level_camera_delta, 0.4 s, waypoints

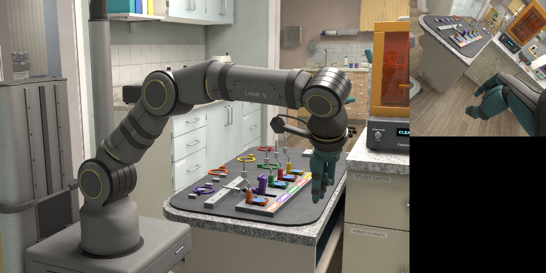R 207 271 802, -13 99 -6, 49 12 87, 15, tips 12 20 105, 13 58 105, 6 36 62. Base. Camera 481, 0 19 98, 100 1 0

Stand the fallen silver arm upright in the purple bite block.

R501484665459493490501t500500500i500500500m500500500 B500500500
